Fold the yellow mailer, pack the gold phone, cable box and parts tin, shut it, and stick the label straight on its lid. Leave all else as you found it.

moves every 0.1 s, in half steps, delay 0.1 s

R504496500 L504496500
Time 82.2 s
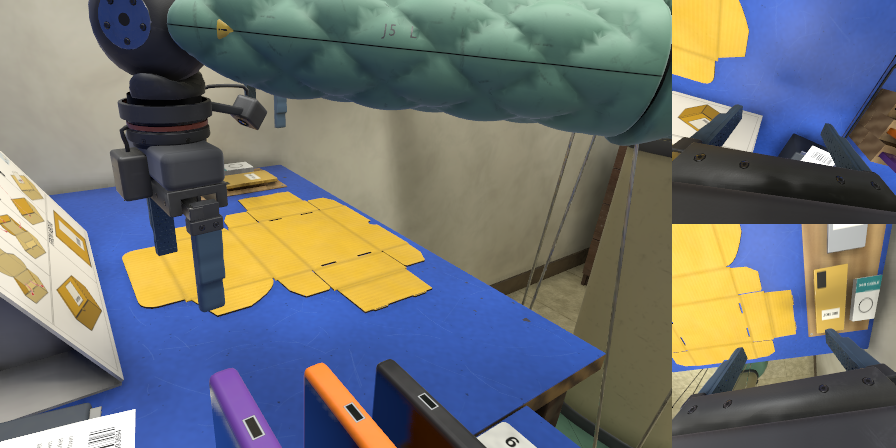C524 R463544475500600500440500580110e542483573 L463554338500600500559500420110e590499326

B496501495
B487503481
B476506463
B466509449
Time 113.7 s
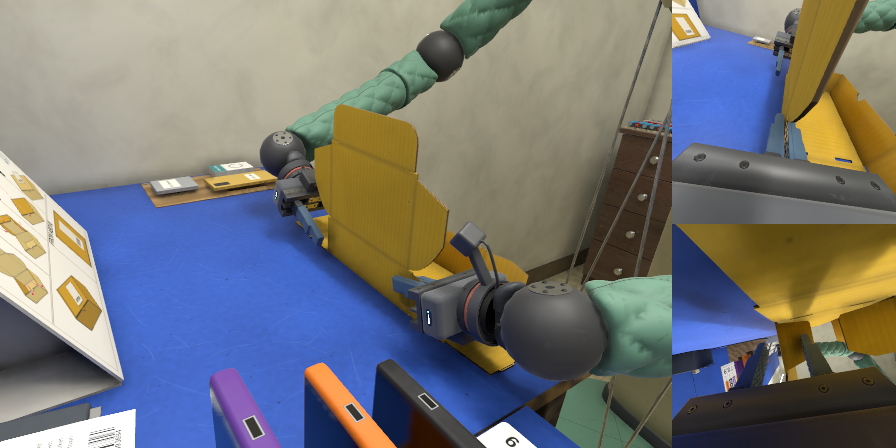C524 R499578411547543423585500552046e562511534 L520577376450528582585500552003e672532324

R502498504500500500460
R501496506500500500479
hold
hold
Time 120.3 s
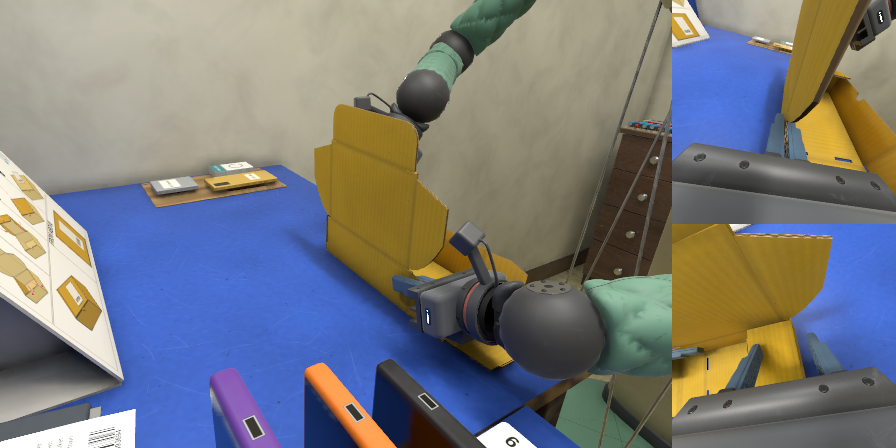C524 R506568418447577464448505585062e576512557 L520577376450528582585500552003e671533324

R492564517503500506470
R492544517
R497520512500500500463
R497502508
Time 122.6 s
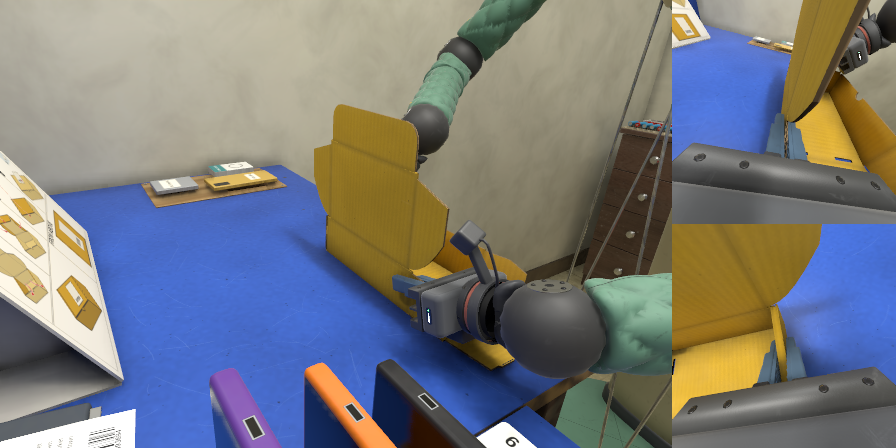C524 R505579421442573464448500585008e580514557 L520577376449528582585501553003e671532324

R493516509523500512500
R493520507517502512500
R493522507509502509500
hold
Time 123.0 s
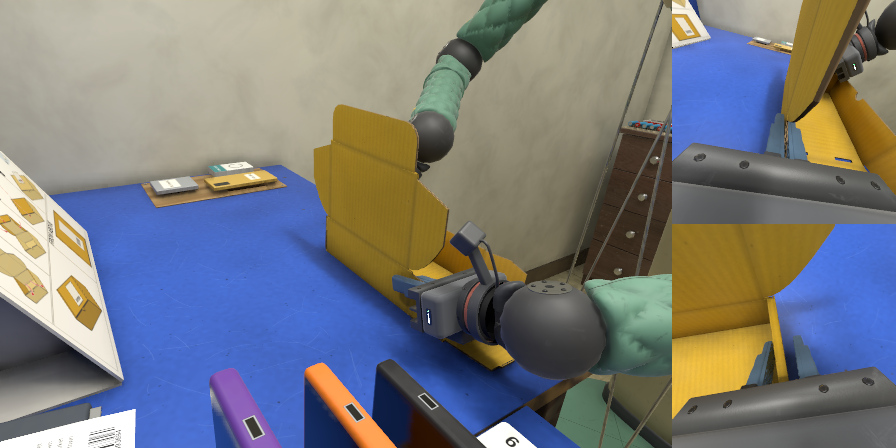C524 R505582423438574474447486584027e579516554 L520577376449527582585501553003e671533324

hold
R493518507
R496504504494504501500
R500492498486504497493
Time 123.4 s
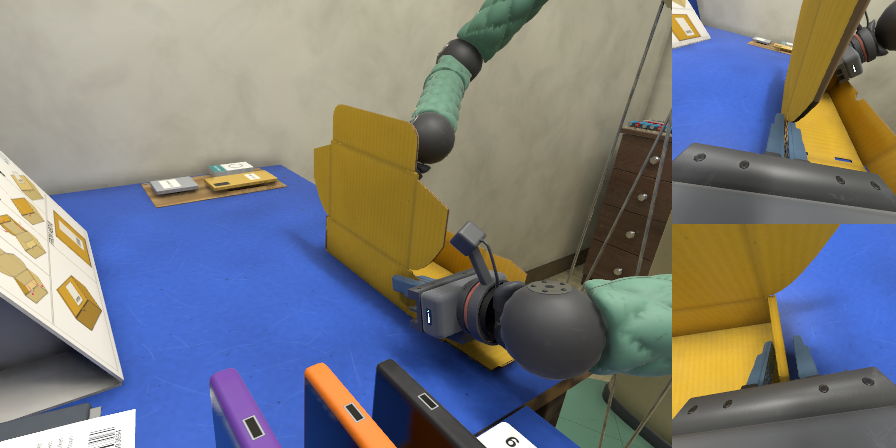C524 R505582423439575474447485583026e579516553 L520577376449527582585501553003e671533324

R501482494480504494500
R505478492481502492500
R506482497486500497500
R506488499494500499500
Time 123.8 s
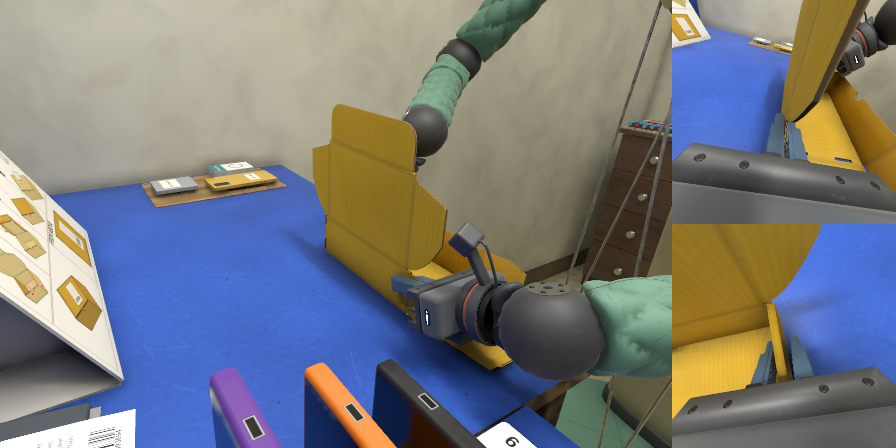C524 R504580422443575466448499586019e580515556 L520577376449527582585500552003e671533324

hold
R500496498500500500480
R502498498
hold
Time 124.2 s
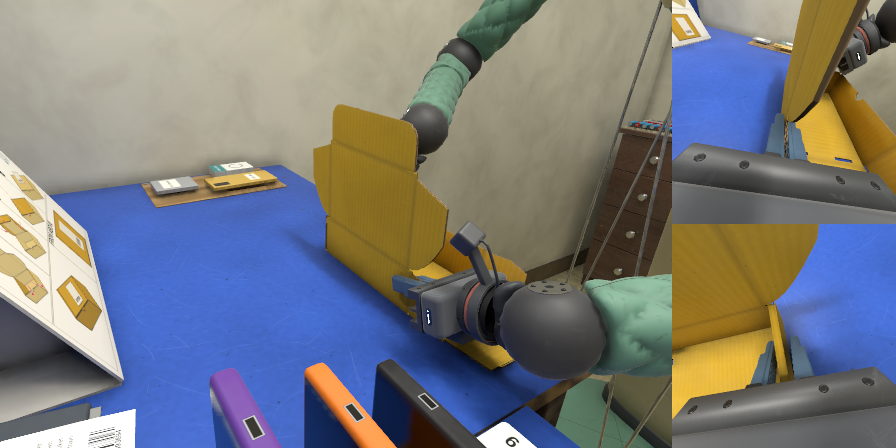C524 R505579422443575466448500585019e580515557 L520577376449527582585500553003e671533324

hold
hold
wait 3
L502498498498500502540
L502498498498500502540
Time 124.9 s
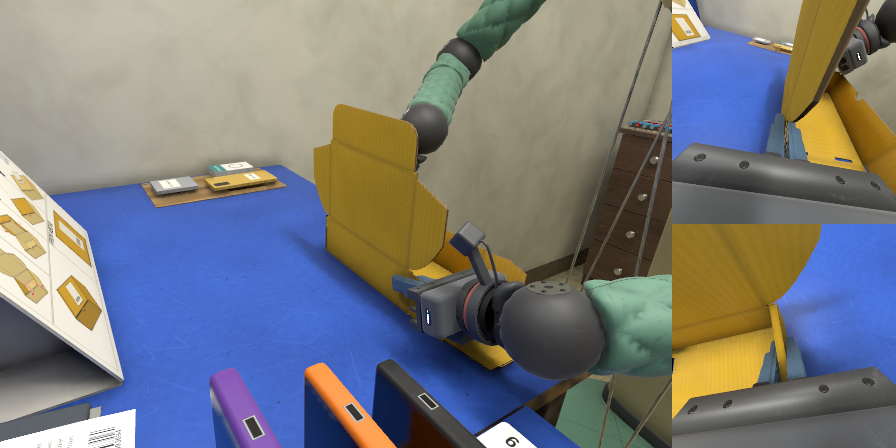C524 R505579421443575465448500585008e580515557 L520577376449527582585500552003e671533324

L502498498500500502540
R502498500500500502500 L502496500500500500524
hold
hold
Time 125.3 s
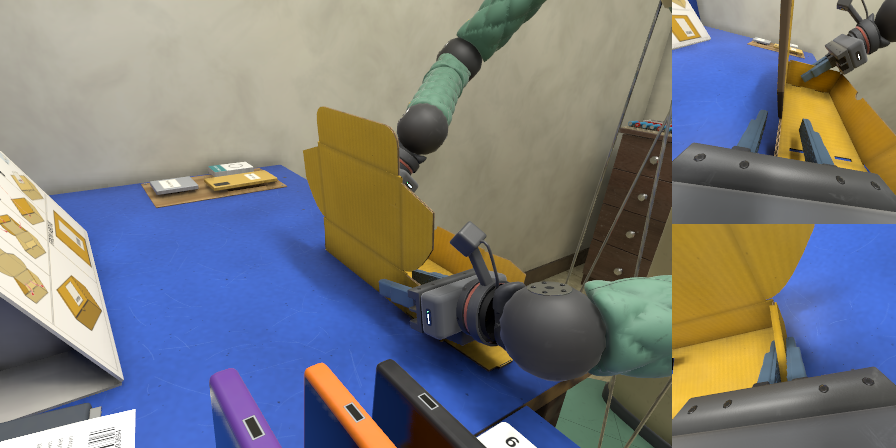C524 R505579422443574465448500585008e580515557 L520577376449527582585501552046e672533324

L511498487498500500500
L528500460492500495500
L542502435489500493500
L544502430489502491500
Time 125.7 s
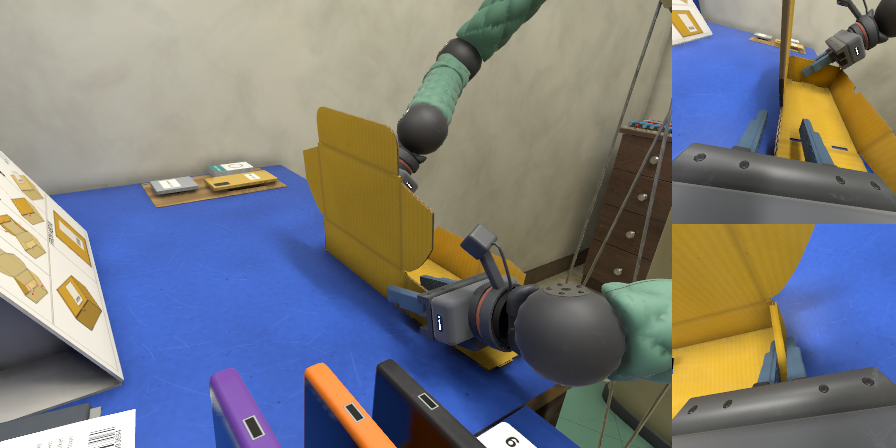C524 R505579422443575465448500585008e580515557 L524577371450531581585501553046e674531321

L546502430489502491500
L544500432487500491500e521468446
L523502440491500493500e502474460
L482500454
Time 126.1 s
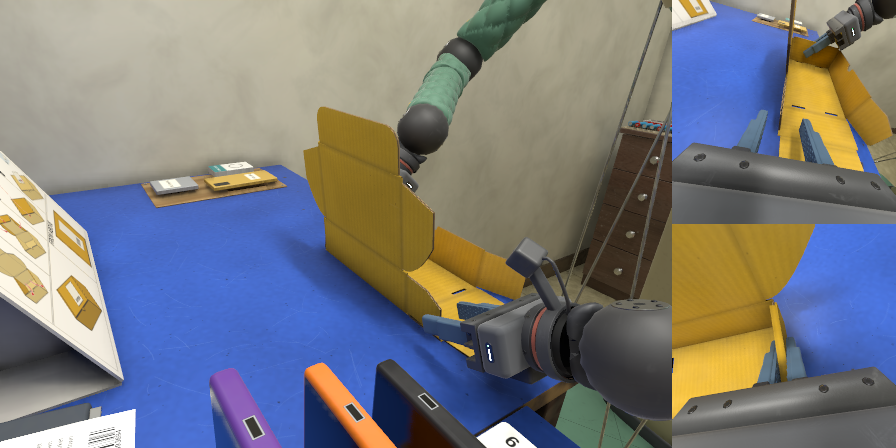C524 R505579421443574465448500585008e580515557 L533578356453541578585500552046e681525310

L452500480
L442500501498500500500
L446498521
L458496539
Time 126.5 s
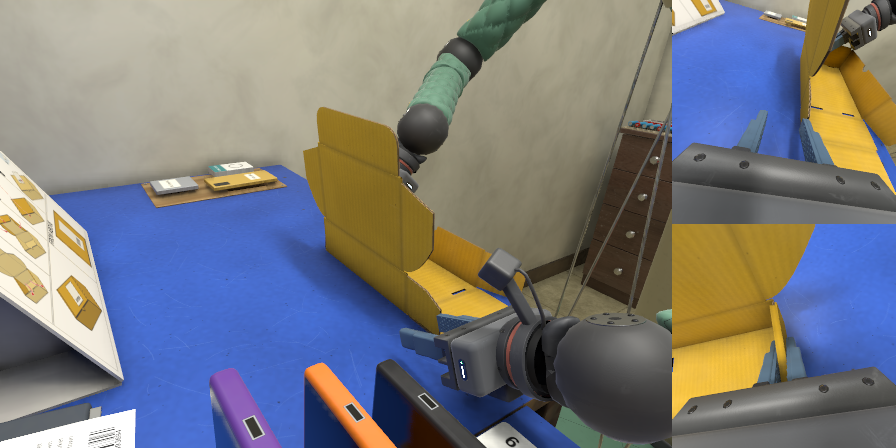C524 R505579422443575466448500586008e580515557 L523578353453542577586500552046e673524309

L485496555
L517498558
R511496487 L537500553
L544498544
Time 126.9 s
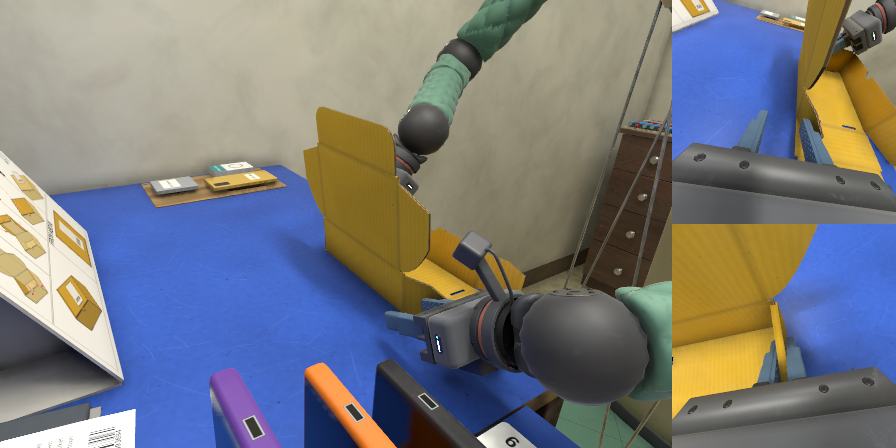C524 R505579421443575465447500585008e580515557 L523578362453543577586500552046e672526312

L532498551
L509498555
L487498557
L466498543
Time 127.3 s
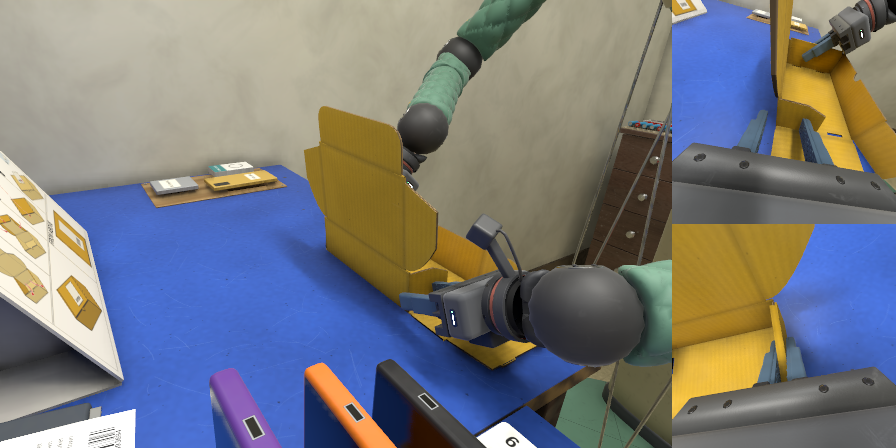C524 R505579422443574465447500585008e580515557 L526578372453543577585500552046e675527314

L464498525500500500482
L479496510
L494496501500500500460
L504496496500500500472
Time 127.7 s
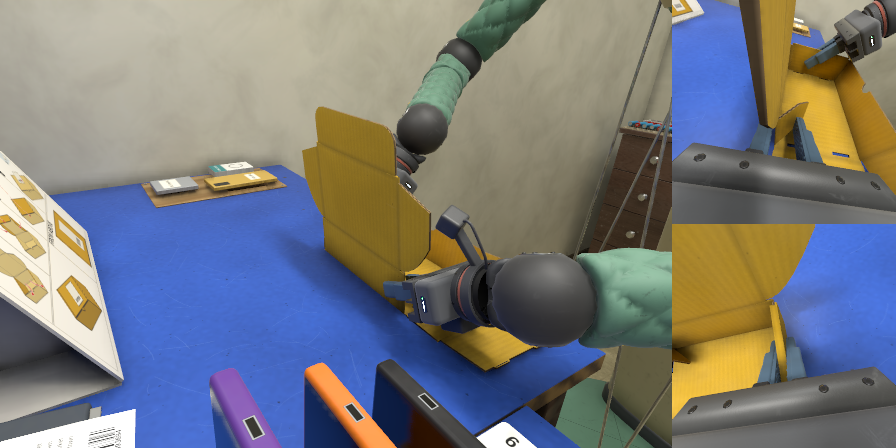C524 R505579421443575466448500586008e580515556 L520578377453543577585500552018e669529318

hold
L504498498
L502498500500498502500
hold
hold
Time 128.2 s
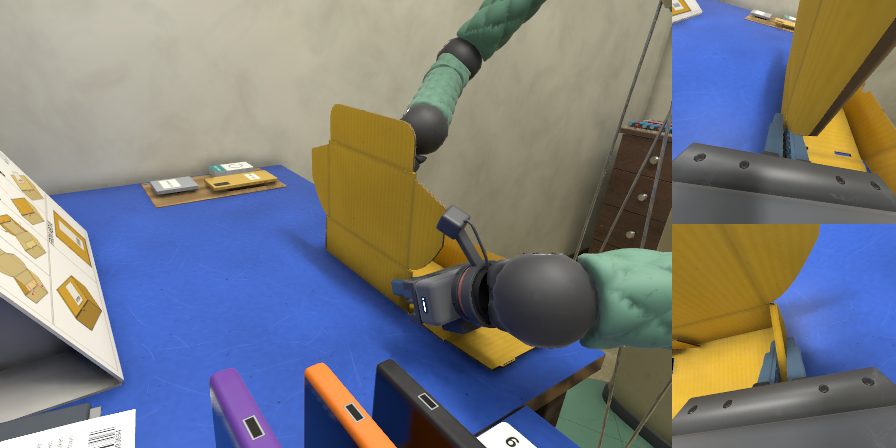C524 R505579421443574465447500585008e580515557 L521578376454543578586500551005e669529317

L502498500500498502540
L502498500500498502540
L502498500500498502540
L502496500500498502533
L502496500e490498499
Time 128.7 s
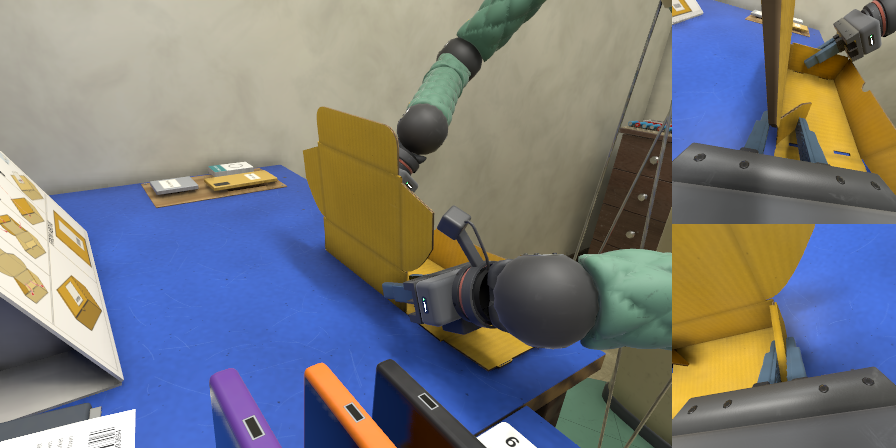C524 R505579422443574465448500585008e580515557 L521579376453543578586500551045e669529317

hold
L505498494
L525498468
L549496440
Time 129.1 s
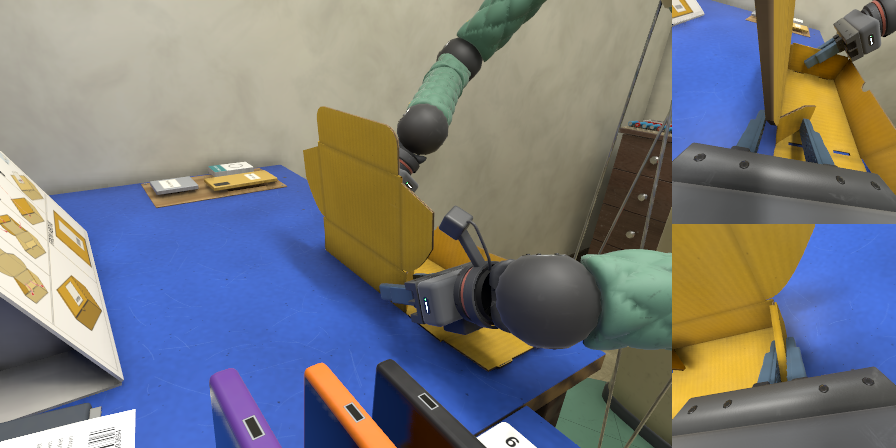C524 R505579421443574465448500585008e581515557 L521578376453542577586501552047e670528317

L564496437
L568496454
L567498464
L567498472
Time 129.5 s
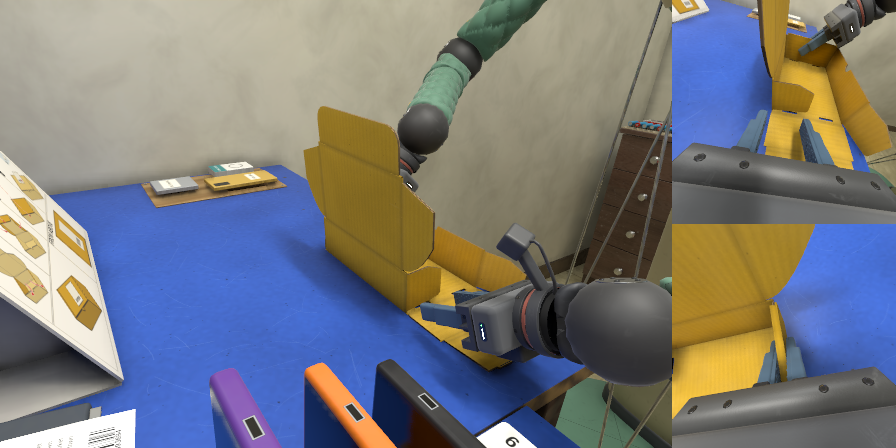C524 R505579421443574465448500585008e581515557 L534578364453543577585501552047e681526310

L572498502
L577498535
L580498551
L580498553
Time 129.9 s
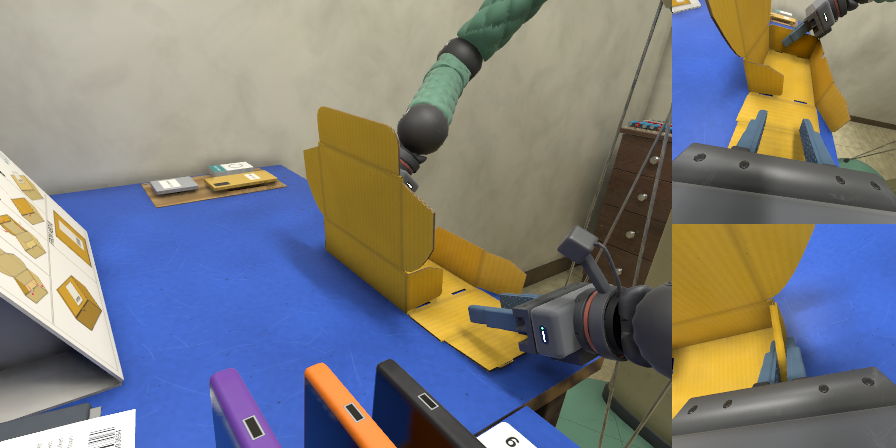C524 R505579421443574465448500585008e580515557 L549578366453543577585501552047e695524307

L580498553e554492499
L582498553
L582498553
L573500557
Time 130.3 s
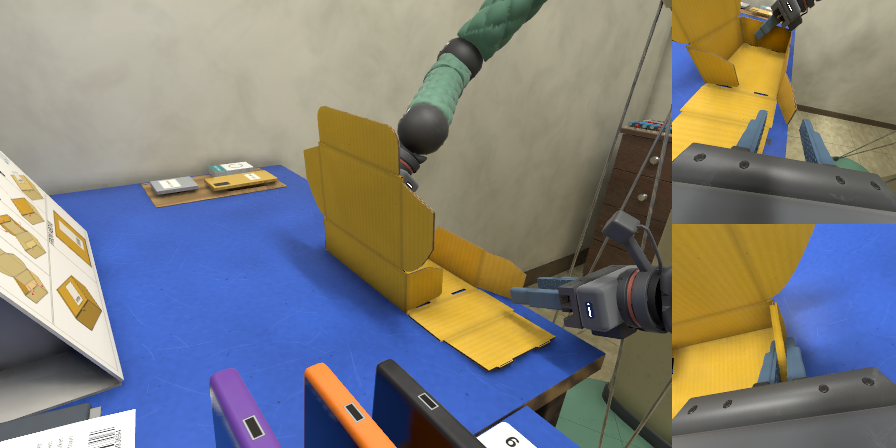C524 R505579421443574465448500585008e580515556 L566578377453543577585501552047e709522307

L542498566
L506498569
L475496530
L462498481
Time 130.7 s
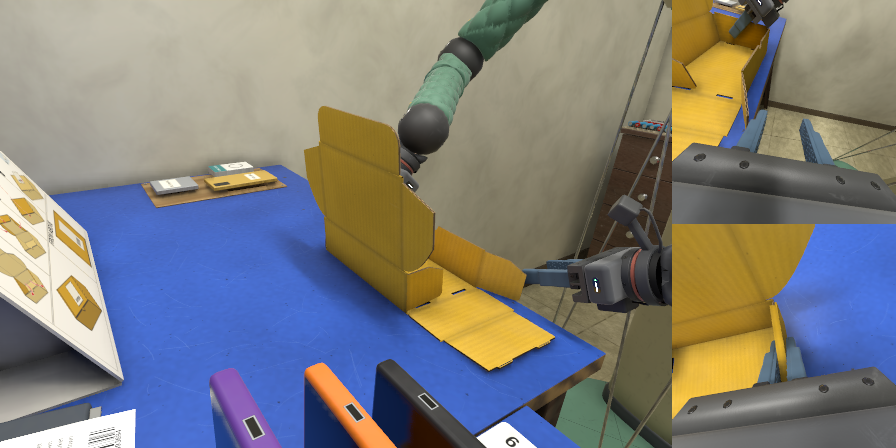C524 R505579421443574465448500585008e580515556 L572578390453542577585501552047e715523310

L454498458
L445496461
L438496476
L430496494
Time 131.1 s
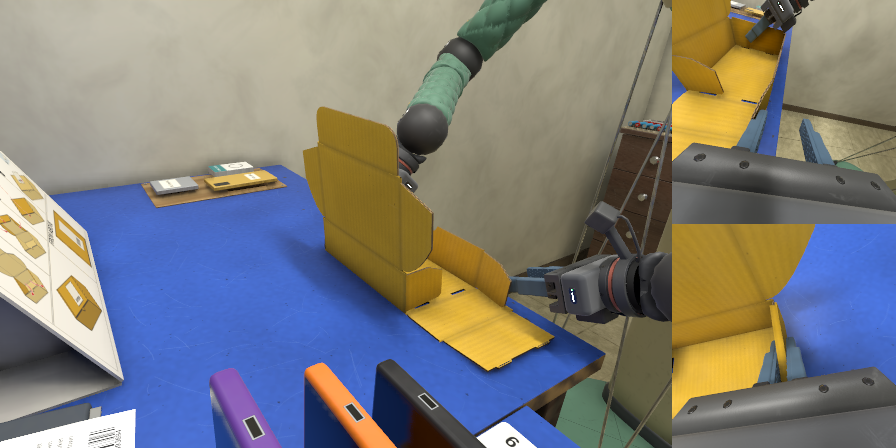C524 R505579421443574466448500586008e580515556 L560578382453542577586501552047e705525310

L434498522
L444498543
L469498554
L489496553500500500482
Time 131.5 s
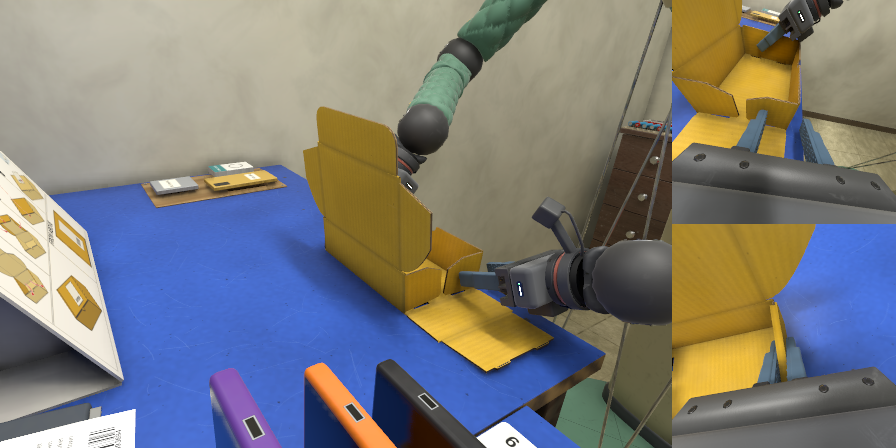C524 R505579421443575465448500585008e580515556 L548579389453542577586500552047e694529315

L503496538
L507496517500500500460
L506498501500500500460
L502500496
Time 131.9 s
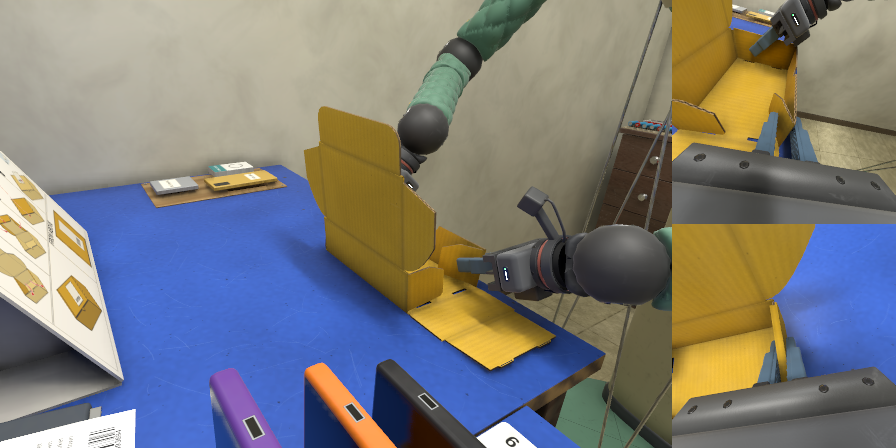C524 R505579421443574465448500585008e580515557 L549578394453542577586500552009e693530317

hold
hold
hold
L506498501500504498540
L506498501500504498540
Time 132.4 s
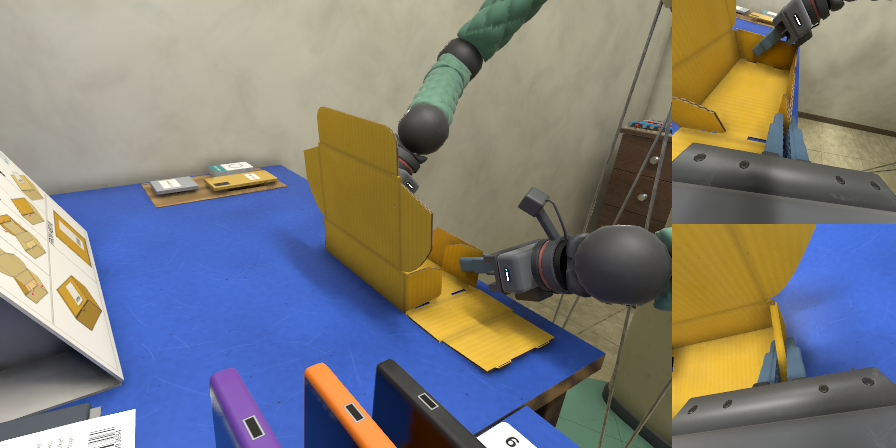C524 R505579421443575466448500586008e581515556 L548578393452542577585501553005e694530317

L506500501500504498540
L502498498500502500522
hold
hold
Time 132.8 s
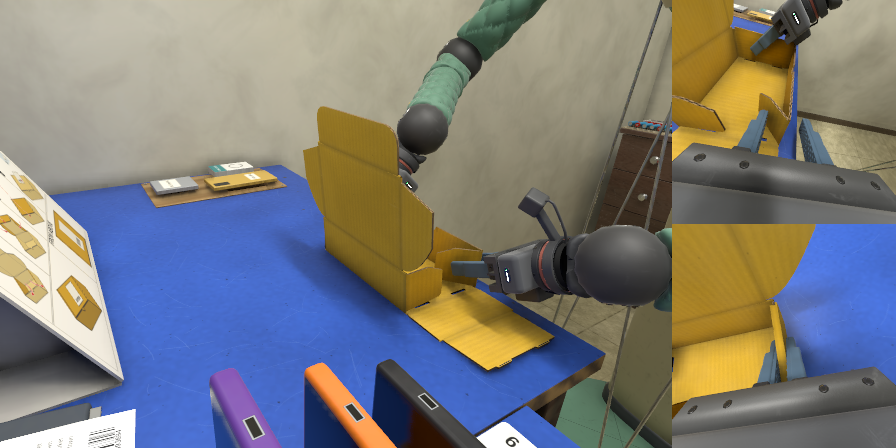C524 R505579421443574465448500585008e580515557 L548578393453543577585501552046e694530316

L510498481
L523498442500502500500
L536486413500504502460
L544464408498504504460
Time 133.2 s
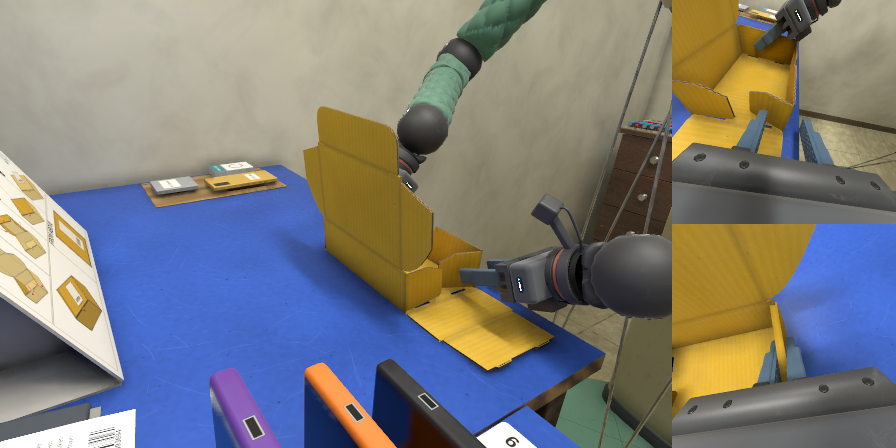C524 R505579421443574465448500585008e580515556 L551578385453543577586500551046e696528314

L539456417489510511460
L527460426478522524466
L509472439469532533500
L498482454465536537500
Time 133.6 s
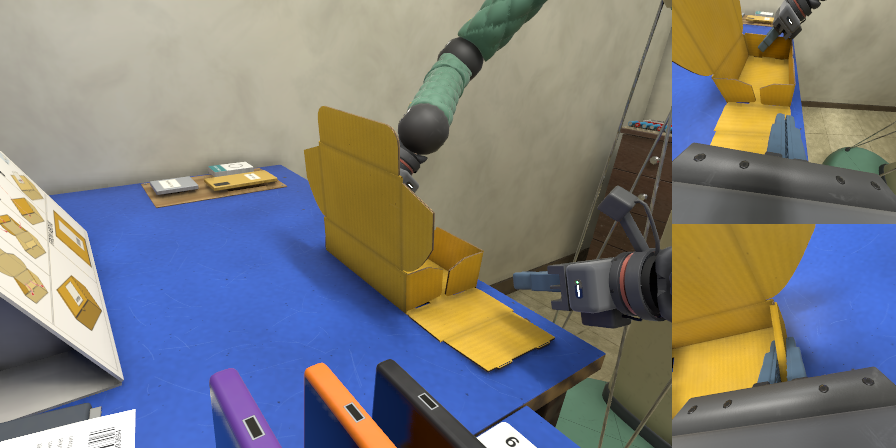C524 R505579421443574465448500585008e581515557 L558571368457546577590517541000e703520303

L493490463465536537500
L491490463464538539500
L491490463464538539500
L491490461464536539500
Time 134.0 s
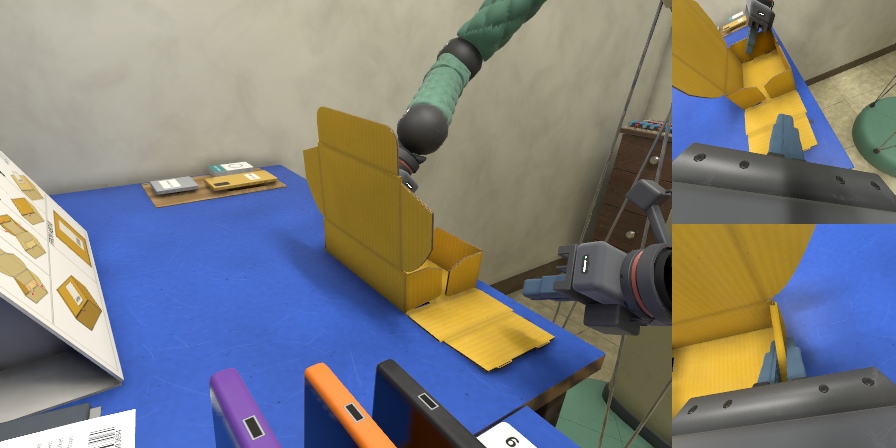C524 R505579421443574465448500585008e580515556 L556569359464555575586551504000e698514295

R502498502496500500500 L491490461462536539500e472476471
R500498504492500495500 L489490461462536539500
R499498506489500493500 L489490461462536539500
R499496506485500493500 L491492463465536537500
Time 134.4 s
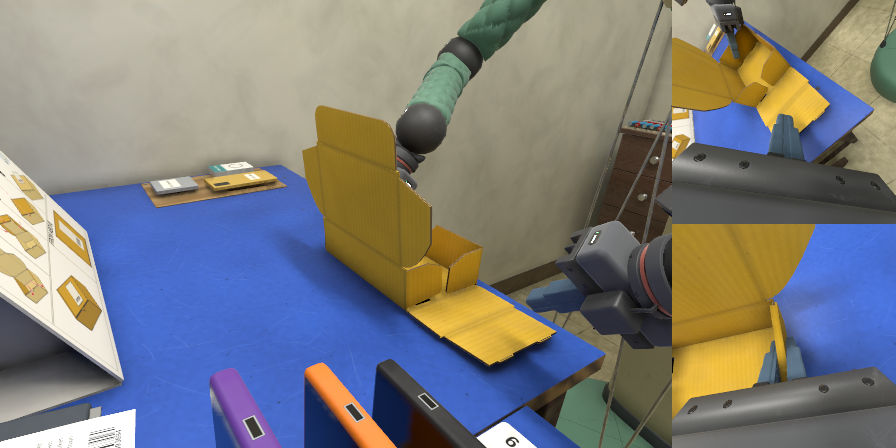C524 R505579421445575463448504585008e581515557 L554567351465564569567568471000e696510291

R499496506485500493500 L489508465467534535500
R499498506485500493500e491488509 L489540467469530531500
R502498504489500493500 L489566483474522522500
L485578509481510508500
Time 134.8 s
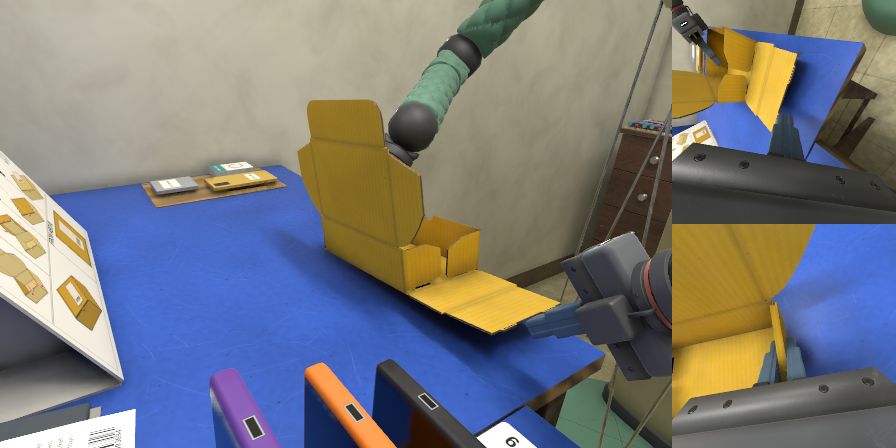C524 R504579422448573456449515585008e581513560 L552573343464570562540571442000e694507288

L481566530488502499500
R500498502 L478536540
L483512535
hold
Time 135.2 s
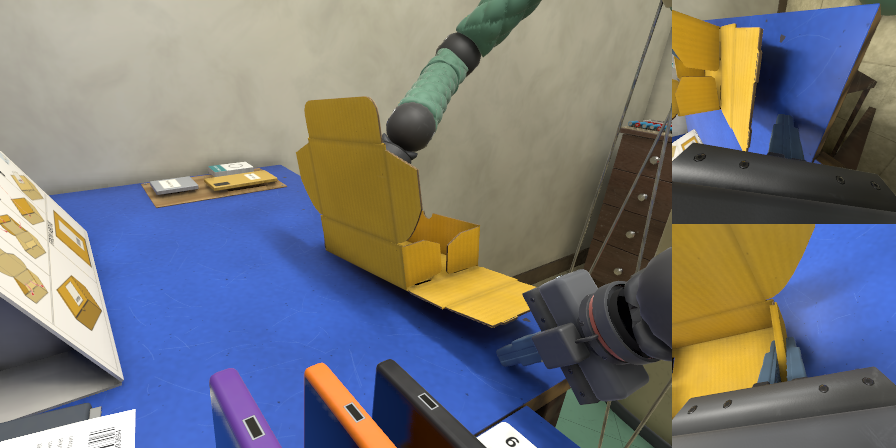C524 R504579422450574455449517584008e580512561 L547584349465574558538567436000e688513294

L500498504
hold
hold
hold
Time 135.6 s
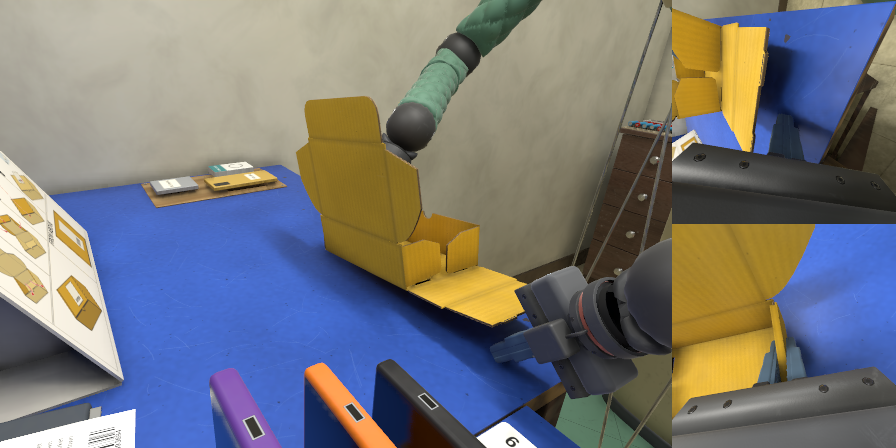C524 R504579422449573455449517584008e580512561 L547584350465574557538567436000e687514295

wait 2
L502496504
hold
L502498502
hold
L500496502
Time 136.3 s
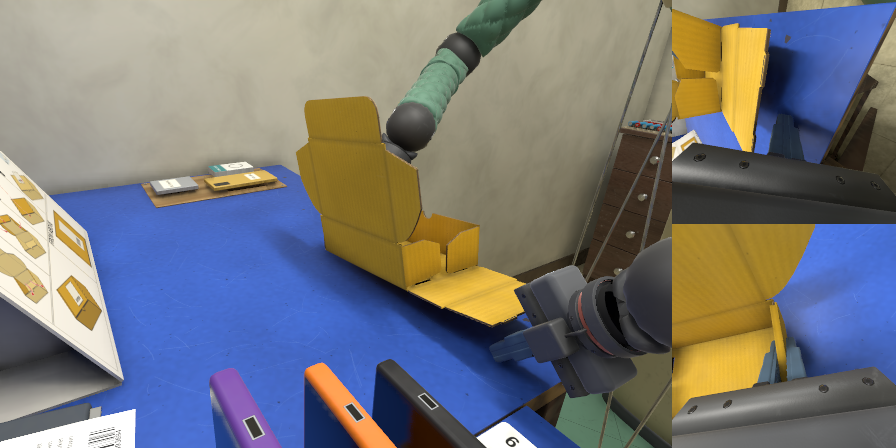C524 R504579422449573455449517584008e580512561 L547584350465574557538567436000e687514295

L497482508
L495468514498500500510
R502498500504500504500 L495452514488496499509
R502498498509500507500 L495440514478490500521
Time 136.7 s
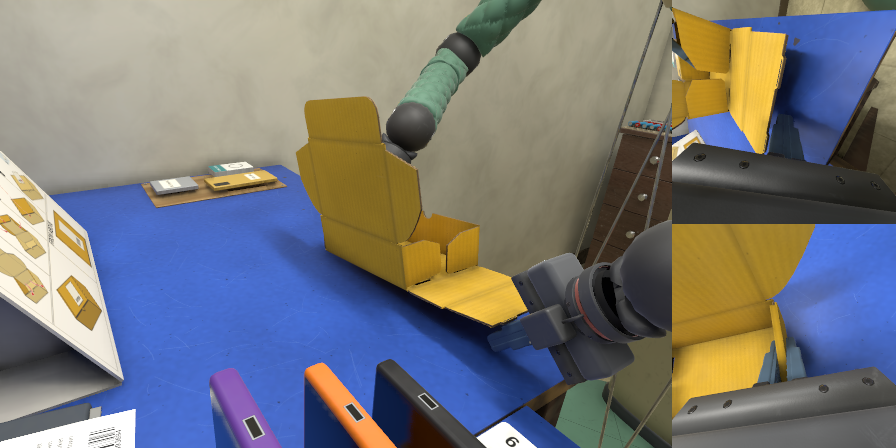C524 R504579422449573455449516584008e580512561 L546580352465575556538566435000e686513294

R504498496513500509500 L490436517472488502500
R504496496513500509500 L486440525470488503524
R502498496513502509500 L483444531468488503500
R502498498513502509500 L483452537470490503511
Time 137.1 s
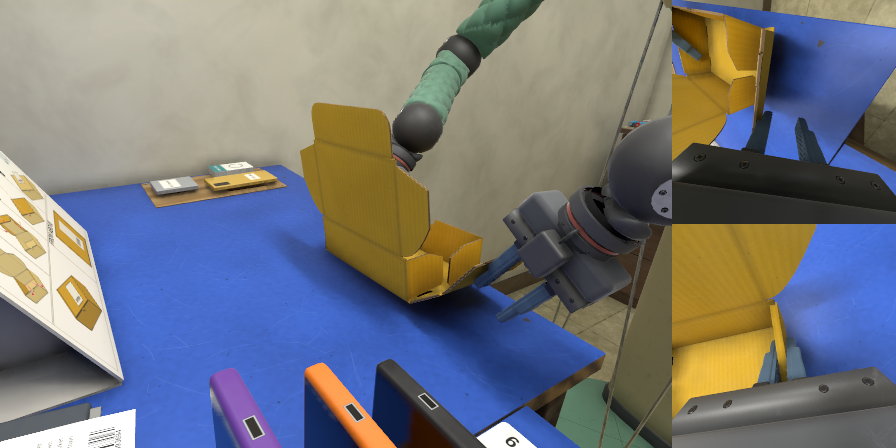C524 R505579422445574461448506585008e580513559 L543568356460584537543553427034e684511292

L478458540469490505500
R502498500504500502500 L476466542469490507509
L476472548469492507500
L474480550467492507506
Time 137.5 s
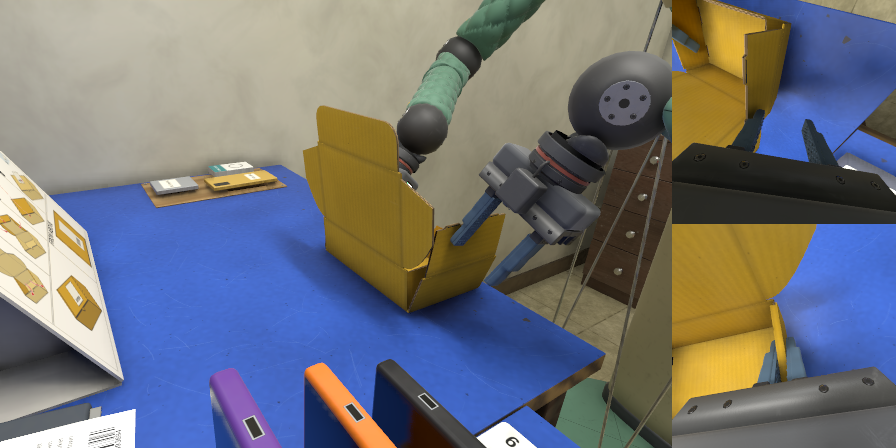C524 R505579421443574464447501585008e580514557 L539561364455588514548537420053e677516297

L474488550467492507500
L474498548469492509504
L478512542469494511500
L483526537469496509500e460522547
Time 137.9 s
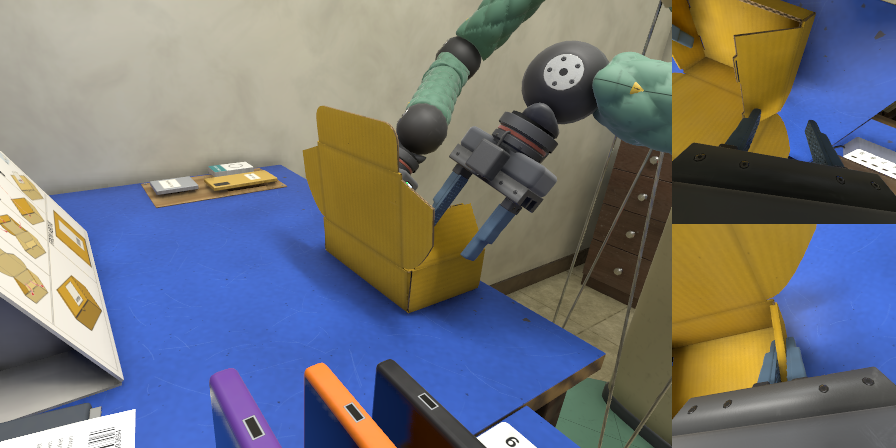C524 R505579421444574464447501585008e580514557 L532560374448585489551520416063e665524311

L487536529469498509500
L490544521469500509500
L497552512471500508500
L504556502476500504483
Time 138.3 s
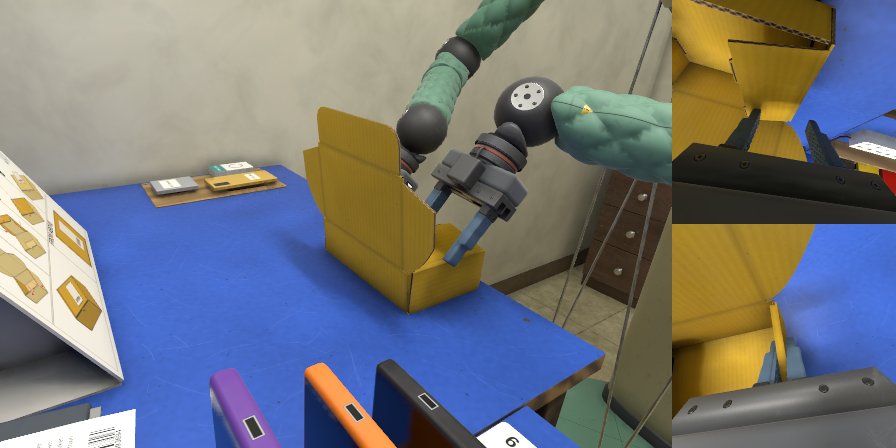C524 R505579422444575465447500585008e580514557 L529567379443578472551507414063e661527317

R502496500500502502500 L511564491486500501500e499508512
L513564485496502500469e506502501
L512546483
R500496498 L509520489500500498462
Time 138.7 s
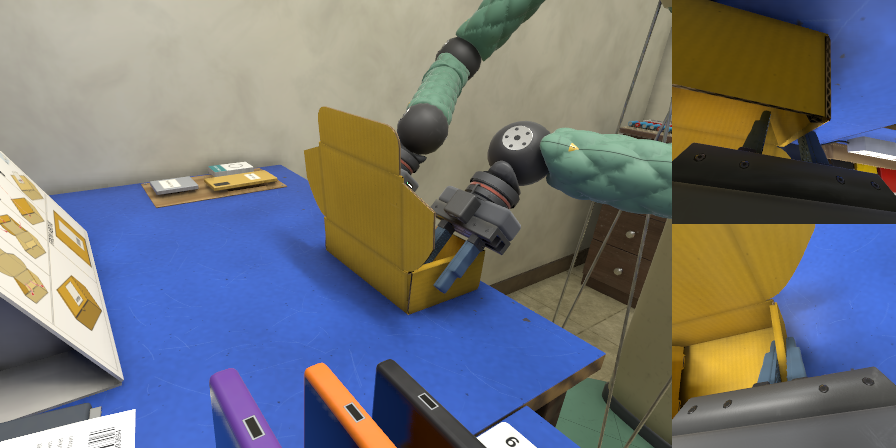C524 R505579422443575465448500585008e580514557 L530579377442574466551500414032e662529320

L507502495
L504496496
L504492500
L504488500
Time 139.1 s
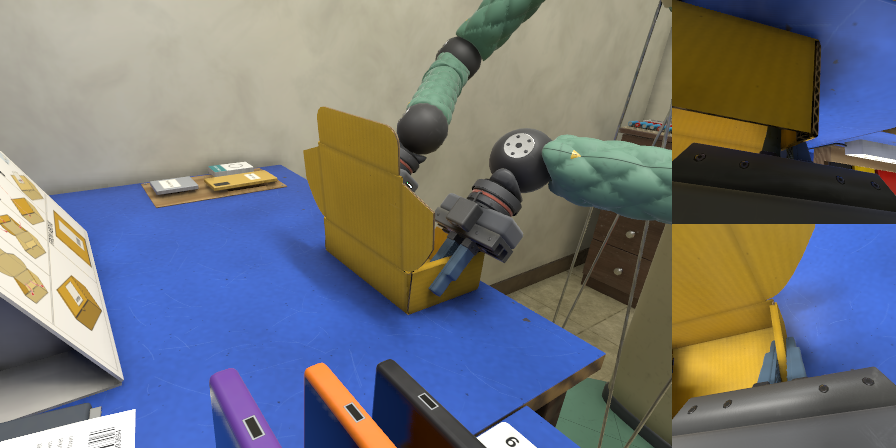C524 R505579422443575465448500585008e580514557 L531579376443574465552500415009e663529320

hold
hold
hold
hold
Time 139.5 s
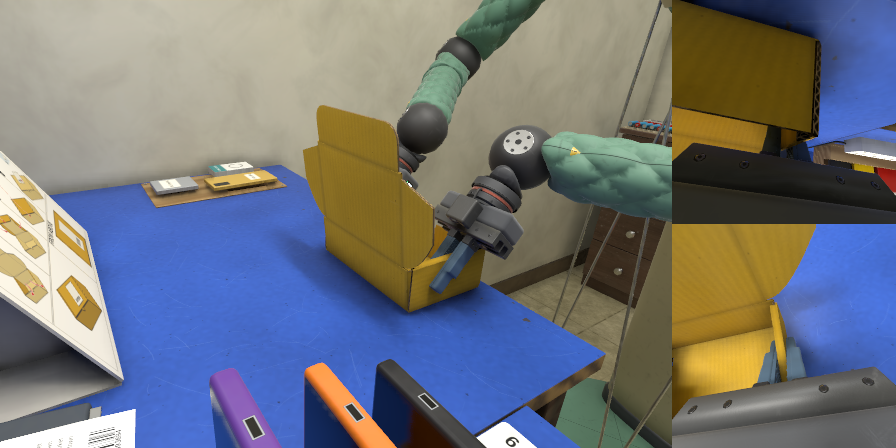C524 R505579421443574465448501585008e580514557 L531579376443574464552499415009e663529320

L502502500
L502510500
L504514500
L504514498498502500512
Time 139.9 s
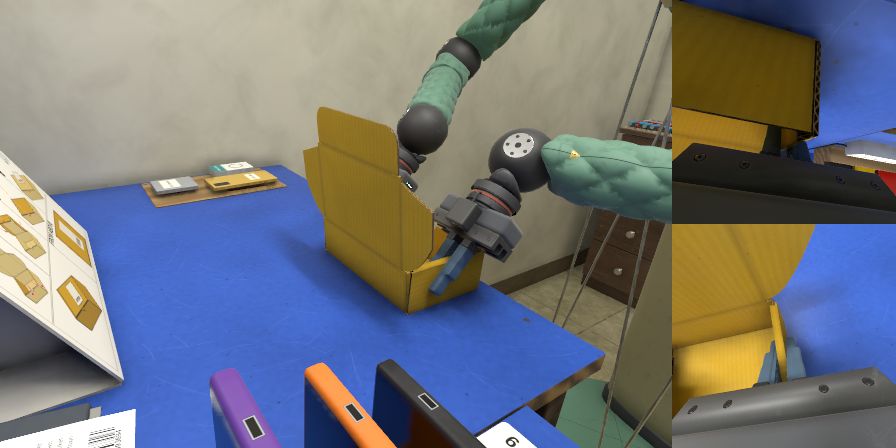C524 R505579422443574465448500585008e580514557 L531580376443574465552500415009e663529320

L509520493489502493500
L511526489479502486518
L507522487477502488500e469498509
L507522487481500492500e475498506
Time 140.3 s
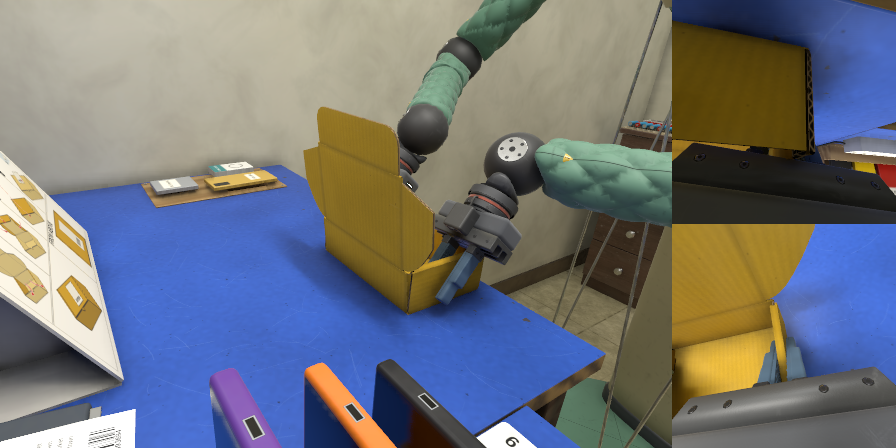C524 R505579422443574465448500585008e580514556 L532582376447574459550488414028e660529321

hold
hold
hold
L503498490500496504500
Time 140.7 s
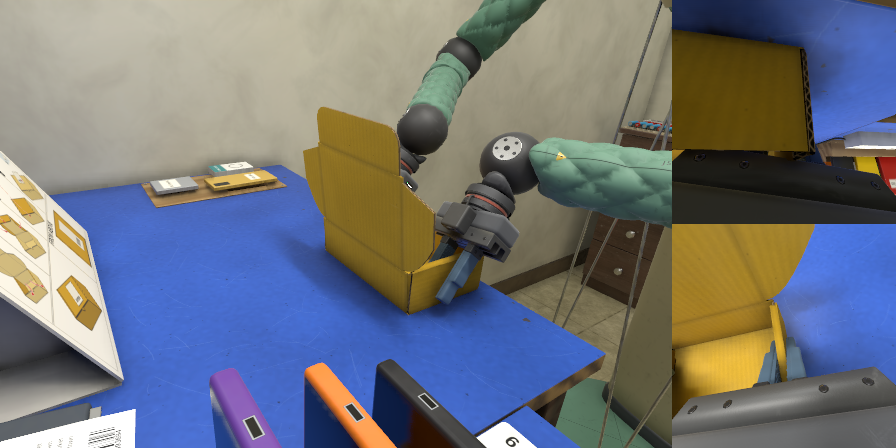C524 R505579421443574465447500585008e580515556 L532582375448575458549486414028e659528321

L500474496509496509503
L496450502515498515500
L499432508515500515500e510490483
L516424505509500509500e506488478
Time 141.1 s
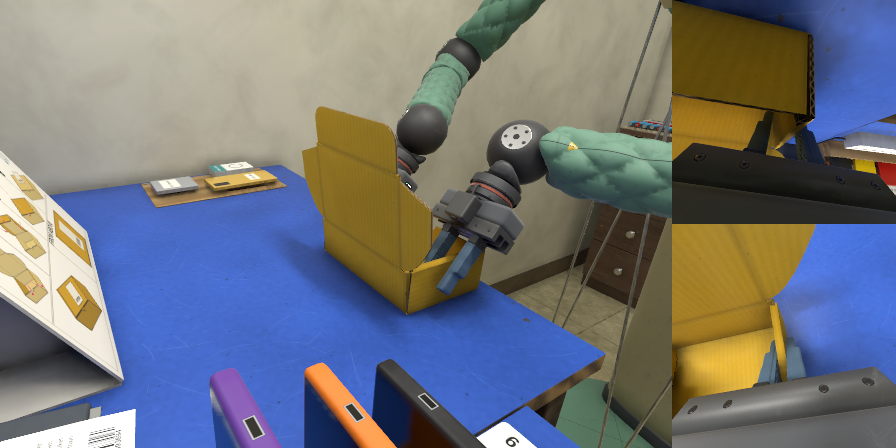C524 R505579421443574465448500585008e580515557 L531574376444575465551498414031e662528318

L526418498508496505515e508488479
L525444492524486500500
L515474487545474496500
L510492483555466493500
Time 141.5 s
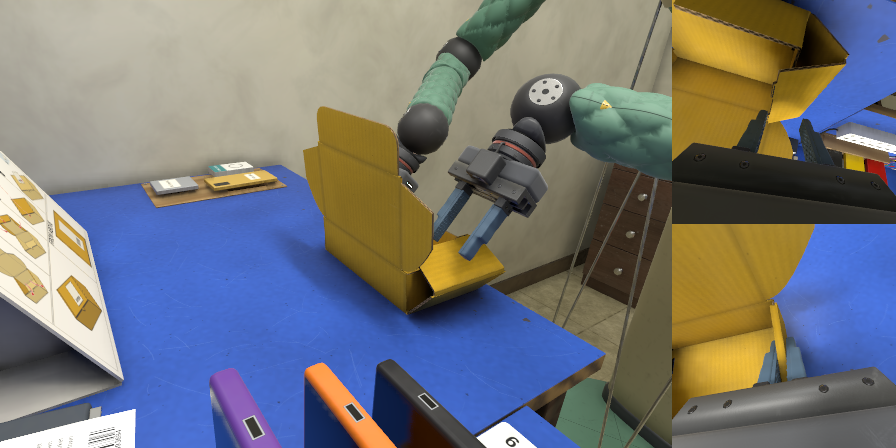C524 R505579422443574465448500585008e580515557 L535563375445578471557509418046e665527315

L510492483557466493500
L509490485559466495500e529514517
L509490487557466495500e529512517
L507490487557466495500e528514523
